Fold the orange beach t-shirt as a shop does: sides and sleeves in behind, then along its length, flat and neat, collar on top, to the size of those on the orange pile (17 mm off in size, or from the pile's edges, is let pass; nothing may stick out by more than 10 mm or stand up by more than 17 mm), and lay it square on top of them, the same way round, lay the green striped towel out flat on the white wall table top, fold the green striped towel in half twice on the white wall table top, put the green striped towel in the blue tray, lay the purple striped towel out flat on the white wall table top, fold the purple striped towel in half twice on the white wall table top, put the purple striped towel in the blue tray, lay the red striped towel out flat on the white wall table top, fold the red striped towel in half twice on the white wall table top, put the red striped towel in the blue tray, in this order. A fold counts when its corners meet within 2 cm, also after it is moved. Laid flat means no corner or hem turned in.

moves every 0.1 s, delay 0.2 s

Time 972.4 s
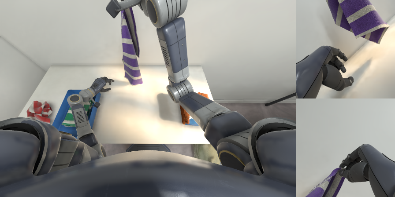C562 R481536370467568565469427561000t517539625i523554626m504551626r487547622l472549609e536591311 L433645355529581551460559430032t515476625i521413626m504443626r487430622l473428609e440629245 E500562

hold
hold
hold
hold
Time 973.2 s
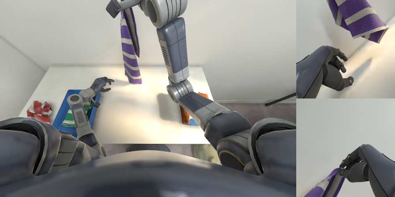C562 R481536370467568565469427561000t517539625i523554626m504551626r487547622l472549609e536591311 L433645355529581551460559430032t515476625i521413626m504443626r487430622l473428609e440629245 E500562

hold
hold
hold
hold
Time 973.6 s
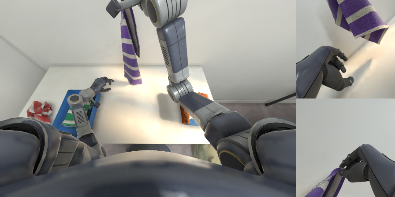C562 R481536370467568565469427561000t517539625i523554626m504551626r487547622l472549609e536591311 L433645355529581551460559430032t515476625i521413626m504443626r487430622l473428609e440629245 E500562

hold
hold
hold
hold
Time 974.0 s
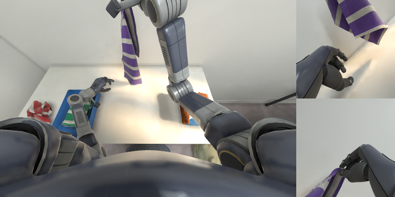C562 R481536370467568565469427561000t517539625i523554626m504551626r487547622l472549609e536591311 L433645355529581551460559430032t515476625i521413626m504443626r487430622l473428609e440629245 E500562

hold
hold
hold
hold
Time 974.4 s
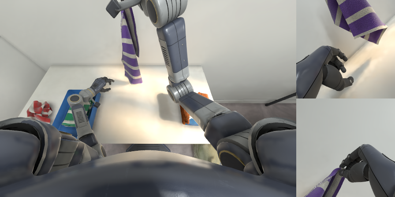C562 R481536370467568565469427561000t517539625i523554626m504551626r487547622l472549609e536591311 L433645355529581551460559430032t515476625i521413626m504443626r487430622l473428609e440629245 E500562

hold
R502500498500499500500 L501498498499500499500t500501500i500517500m500487500r500499500l500499500
R503499497500498500500 L501497498498499498500
R504499497500497500500 L500496497496498498500i500512499
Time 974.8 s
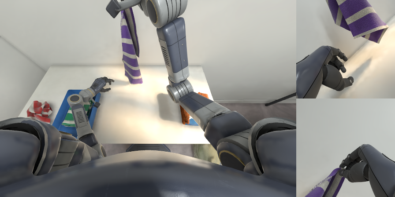C562 R481536370467568565469427561000t517539625i523554626m504551626r487547622l472549609e536591311 L433645355529581551460559430032t515476625i521414626m504442626r487430622l473428609e440629245 E500562

R505499496499496500500 L501495496495497497500
R506499496499495499500 L501494496495497496500
R506499496499494499500 L501494496494497495500
R506499496499494499500 L501494495493497495500
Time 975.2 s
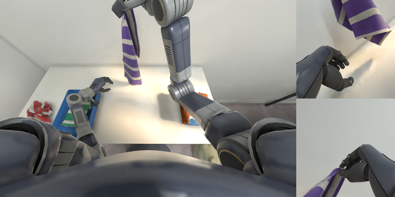C562 R482536369464569562465428560000t517539625i523554626m504551626r487547622l472549609e537592311 L434643354531583546465556425031t515476625i521430625m504430626r487429622l473428609e440629245 E500562

R505499496499495500500 L501494495493497495500
R505499495499495500500 L501494496494497495500
R506499495499494499500 L502495496494497495500
R506499496499494499500 L502495495494497495500
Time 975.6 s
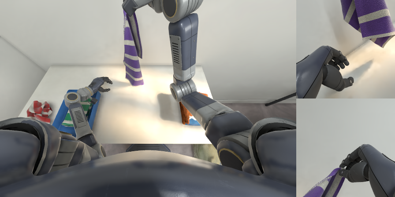C562 R484536367460570558460429558000t517539625i523554626m504551626r487547622l472549609e540591312 L434641352536585540472550418031t515476625i521430625m504430626r487429622l473428609e440629245 E500562

R505500496498494499500 L502494495494497495500
R505499496499494499500 L502495496494497495500
R506499496499495500500 L502495496494498494500
R506499496499495500500 L502495496494498494500
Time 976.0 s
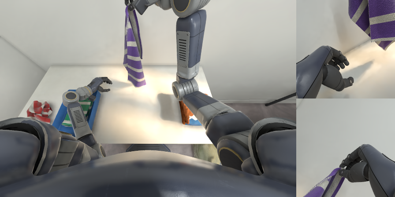C562 R486536366456572553453431555000t517539625i523554626m504551626r487547622l472549609e542591313 L434639350541585534480544412031t515476625i521430625m504430626r487429622l473428609e439629245 E500562

R505499496499494499500 L501495496494498494500
R505499496499494499500 L502496496494498494500
R506499496499495499500 L502496496495498494500
R506499496499495499500 L503496496495498494500
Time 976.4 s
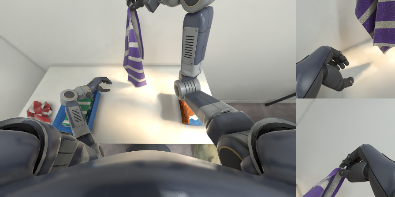C562 R488536365452574548448432552000t517539625i523554626m504550626r487547622l472549609e544590313 L435637349548584527487537408031t515476625i521430625m504430626r487429622l473428609e437629246 E500562

R505499496500494499500 L503495496495498493500
R505499496500494500500 L503495496495498493500
R505499496499494500500 L504496496495499493500
R505499496499494499500 L506497496495499493500
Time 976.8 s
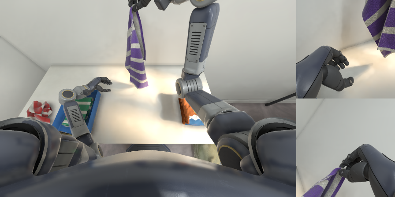C562 R490536363449575543443433548000t517539625i523554626m504550626r487547622l472549609e545589314 L436635347555580522493531405031t515476625i521430625m504430626r487429622l473428609e436629246 E500562

R505499496499495499500 L507497496495498493500
R505499496499495499500 L508496495496498493500
R505499495500494499500 L508496495496499493500
R506499496500494499500 L508496496496499493500
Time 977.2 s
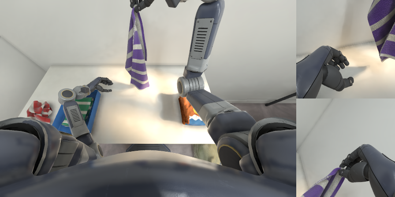C562 R491536362447576538438435544000t517539625i523554626m504550626r487547622l472549609e547588315 L439634346563576518499524403031t515476625i521430625m504430626r487429622l473428609e436628246 E500562

R505499496499494499500 L509497496496499492500
R505500496499494499500i497487495 L511497496496499492500
R505500496500495500500 L511497496496499492500
R505499496500495500500 L511497496497499492500
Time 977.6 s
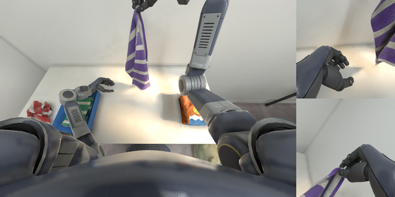C562 R493536360445577532433436539000t517539625i523554626m504550626r487547622l472549609e548587315 L443633344571569514503518402031t515476625i521430625m504430626r487429622l473428609e438629246 E500562

R505499496499494499500 L512497496497499492500
R505499496499494499500 L513497496497499492500
R505499496500494499500 L512498496497500492500
R504499497500495499500 L512498496498500493500
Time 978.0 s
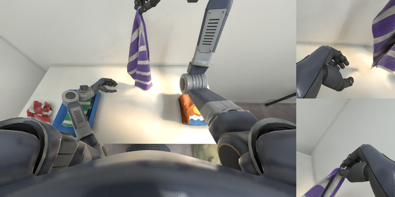C562 R495536359443578527430437533000t517539625i521555627m504550625r487547622l472549609e549586316 L448631343579560512506512401031t515476625i521430625m504430626r487429622l473428609e441629245 E500562

R503499497500496499500 L511498497498499493500
R503500497500496499500 L509498497499500494500
R502499497 L506499498499500496500
R501499498500499500500
